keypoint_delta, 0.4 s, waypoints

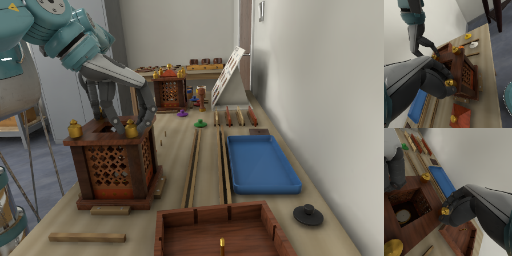R -126 153 453, 0 100 0, 93 0 37, 20, tips 16 29 125, 24 65 126, 6 64 125. L -231 157 574, 0 100 1, -57 -1 82, 17, tips 15 -31 124, 23 -63 125, 6 -63 125. Base. Camera 1153, -2 34 94, 100 5 0

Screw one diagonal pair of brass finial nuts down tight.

R500502501516499472482500526t499498500i500502500m500504500 L500500500509499488492499512t502482494i499508498m500507497 B500500500
